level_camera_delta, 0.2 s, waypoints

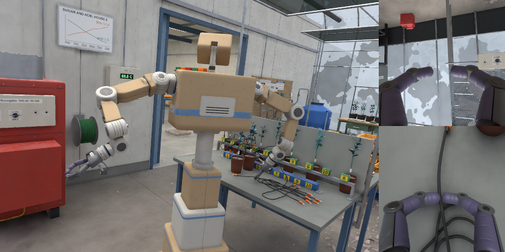R 491 602 1542, -45 87 22, 44 0 90, 1, tips 0 -10 130, 0 7 131. L -450 413 917, -75 51 -42, 49 0 -87, 25, tips 0 21 130, 0 -20 131. Base. Camera 625, 2 18 98, 100 -9 0

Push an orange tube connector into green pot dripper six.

R494502471500498500499t500506496i500490494 L500500500500500500499t500500500i500499500 B500500500
